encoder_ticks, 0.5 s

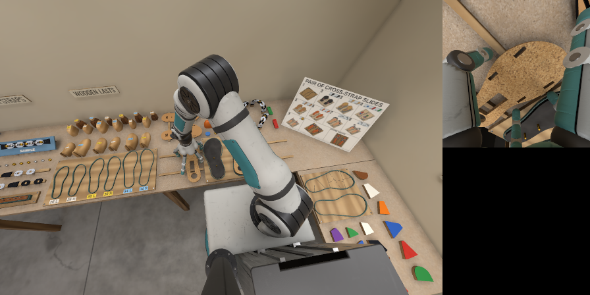R joints -37 43 112 -3 23 135, 451 286 27, 3 0 -100, -11 -99 0, 124, tips 0 -70 147, 113 -37 129, 41 56 147, -41 57 147, -113 -37 129. Torso joints 773. Base. Camera 7 179 862, 49 -7 -87, -15 -99 0
1631,2541,3320,2017,2315,3586,124,0,-70,147,113,-37,129,41,56,147,-41,57,147,-113,-37,129,773,0,0,2048

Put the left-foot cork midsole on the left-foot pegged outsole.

1631,2548,3318,2016,2309,3587,111,0,-66,147,112,-37,130,36,49,147,-38,52,147,-113,-36,130,773,0,0,2048
